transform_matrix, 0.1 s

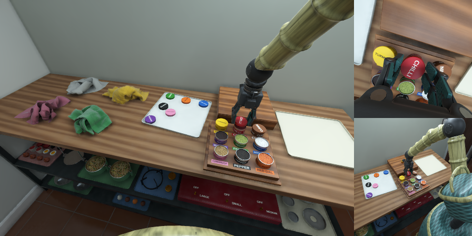R 668 -279 915, 0 0 -100, -21 -98 0, 56. Base. Head 1 41. Camera 133 0 1382, 75 2 -66, 2 -100 0
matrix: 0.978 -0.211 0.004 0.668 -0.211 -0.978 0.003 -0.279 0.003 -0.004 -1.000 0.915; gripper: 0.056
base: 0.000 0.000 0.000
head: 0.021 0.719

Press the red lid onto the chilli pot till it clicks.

matrix: 0.978 -0.211 0.000 0.665 -0.211 -0.978 -0.003 -0.283 0.001 0.003 -1.000 0.906; gripper: 0.046
base: 0.000 0.000 -0.001
